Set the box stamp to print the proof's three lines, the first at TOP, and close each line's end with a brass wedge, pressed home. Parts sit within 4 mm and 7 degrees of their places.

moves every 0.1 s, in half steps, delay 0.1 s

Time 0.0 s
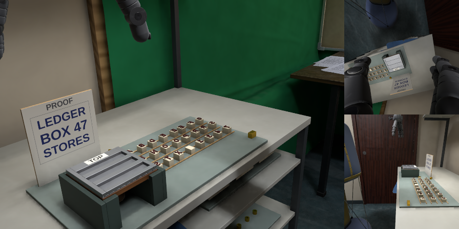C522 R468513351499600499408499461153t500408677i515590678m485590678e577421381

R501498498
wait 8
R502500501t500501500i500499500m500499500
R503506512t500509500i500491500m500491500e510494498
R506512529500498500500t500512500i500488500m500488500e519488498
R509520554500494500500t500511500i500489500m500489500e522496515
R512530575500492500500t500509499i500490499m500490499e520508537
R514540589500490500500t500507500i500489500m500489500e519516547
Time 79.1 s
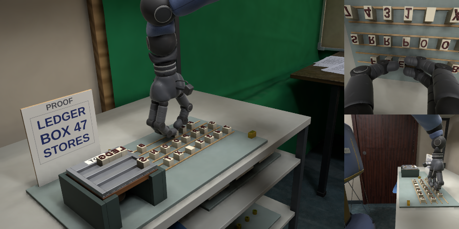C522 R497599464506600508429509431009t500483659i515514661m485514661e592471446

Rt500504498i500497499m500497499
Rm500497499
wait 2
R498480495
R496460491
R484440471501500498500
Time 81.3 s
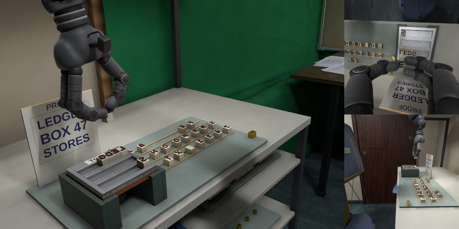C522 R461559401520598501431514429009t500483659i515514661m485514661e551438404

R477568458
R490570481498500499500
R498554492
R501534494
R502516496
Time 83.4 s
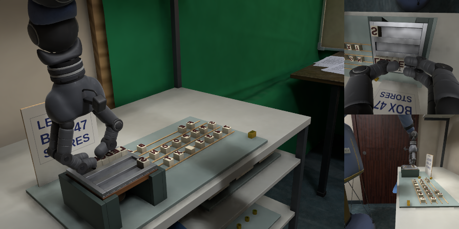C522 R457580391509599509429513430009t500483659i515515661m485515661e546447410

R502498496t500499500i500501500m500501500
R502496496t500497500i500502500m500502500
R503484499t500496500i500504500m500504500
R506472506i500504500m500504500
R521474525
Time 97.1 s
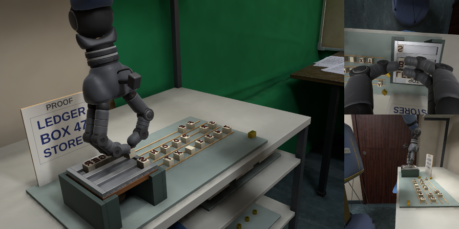C522 R474576395515598491430504429009t500483658i515515660m485515660e563455426

R503504499503500504500
R504508500504500505500
R504506500
R502502501504500502500
R500502500505500503500
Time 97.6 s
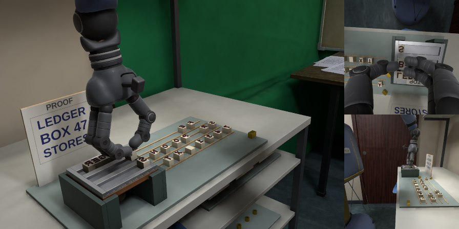C522 R474578396513599494429504429009t500483658i515515660m485515660e564455427

R503502499510500508500
R506502497516500516500
R507502495519500519500
R504502493513500514500
R500502496
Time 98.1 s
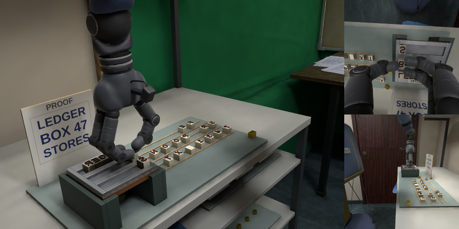C522 R475579396501600505429505430009t500483659i515515660m485515660e569454428

hold
hold
hold
R502498496t500502499m500498499
Rt500501500i500499500m500499500
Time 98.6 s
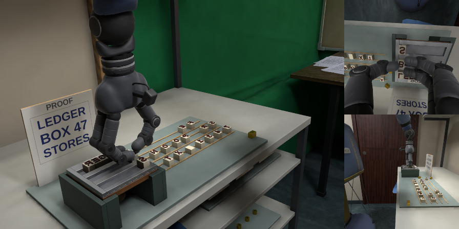C522 R475580396501600506429505430009t500483659i515514660m485515660e569454429

Rt500499500i500501500m500501500
R499496497t500498500i500503500m500503500
R501482498t500496500i500504500m500504500
R503470506t500497500i500504500
R512476532499500502500e532492508
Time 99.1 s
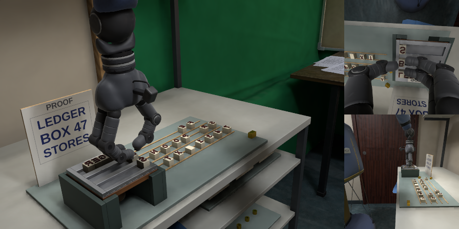C522 R475577397501600505429504430016t500480659i515518660m485518660e570453428

R522492560e544502519
R530510583497500501500e553518531
R533526593497500501500e554530539
R534534596497498501500e551536539
R533538593497498501500e546538537
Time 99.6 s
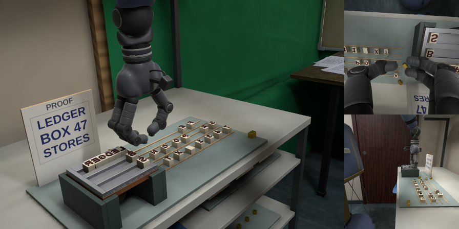C522 R483581418500600503429502430017t500480659i515519660m485518660e584457436

R533544589497500501500e543540535
R530548583497500501500e537542532
R525550566497500501500e526540528
R518550546e513540523
R508542523e503530515
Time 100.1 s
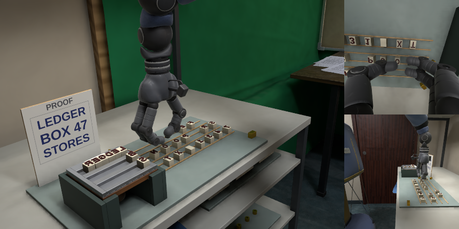C522 R490594439499600499429499429017t500480659i515519660m485518660e592467444

R502530505
R499514497
hold
hold
Rt500505500i500495500m500496500
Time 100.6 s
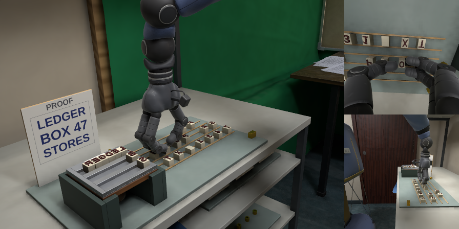C522 R491599440499600500429499429017t500480659i515519660m485518660e592469445

R500496496t500506500m500495500
Rt500506500i500494500m500495500
Rt500504500i500494500m500495500
Rt500500499i500498499m500499499
R499498497t500502498i500497498m500498498
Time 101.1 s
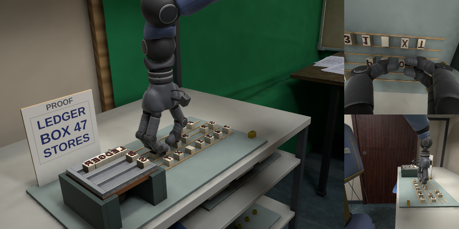C522 R491598439499600500429499429009t500484660i515515662m485515661e592469445

Rt500502497
Rt500504498i500497498m500497499
hold
Rm500497499
R499494497
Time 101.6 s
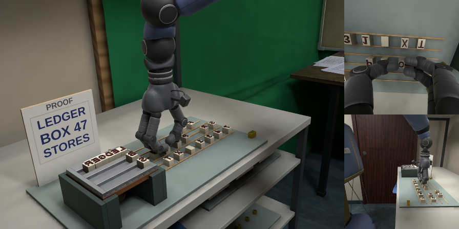C522 R491598439499600500429499429009t500483659i515514661m485515661e592469445

R499482497
R497466494
R491446479499500497500
R485434460497500496500e482464479
R475428441498500495500e470458472
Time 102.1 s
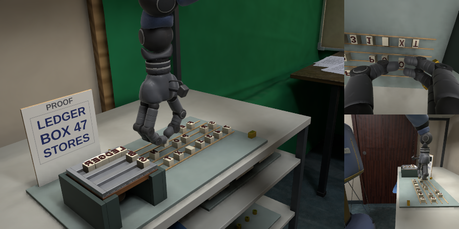C522 R489589436500600499429499429009t500483659i515514661m485515661e591463442

R470428429497500494500e460462469
R467434423496500491500e452466467
R465438422496500491500e448468465
R464444419494500490500e445472463
R462446415494500490500e443474462
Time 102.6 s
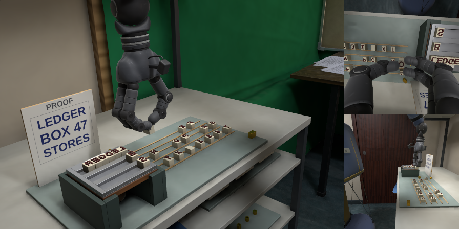C522 R481572416507600496429502429009t500483659i515514661m485515661e579453432

R462454411495500493500e440480463
R462466411495500493500e441470454
R468490421495500493500e443470451
R472512435497500494500e447490467
R484538459e459522496
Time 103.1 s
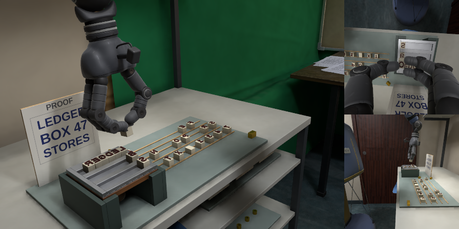C522 R472566395514599492430504429009t500483659i515514661m485515661e564446420

R492552482498500499500e472536514
R498548495498500499500e482532515
R500530496
R500512496
R500502496
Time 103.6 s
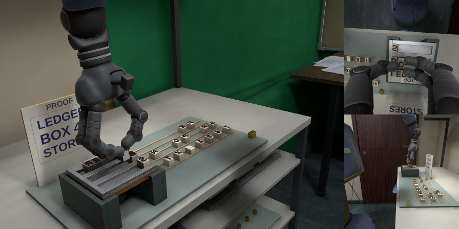C522 R471577392515598491430504429009t500483659i515514661m485515661e559451422

hold
hold
R501502498
R503506499
R503506499
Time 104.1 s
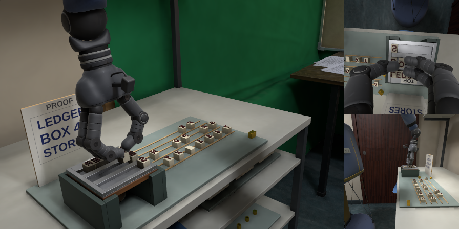C522 R471578393515599491430504429009t500483659i515514661m485515661e560452423

R502504501
R503502499505498503500
R503500499510498508500
R505500496516500516500
R507502495519500519500
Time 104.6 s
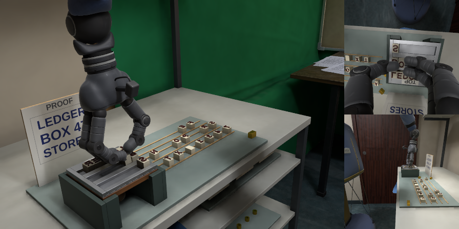C522 R472579393509600498430505429009t500483659i515514661m485515661e562451423

R506502494513500514500
R500500496506500506500
R497500496
hold
hold
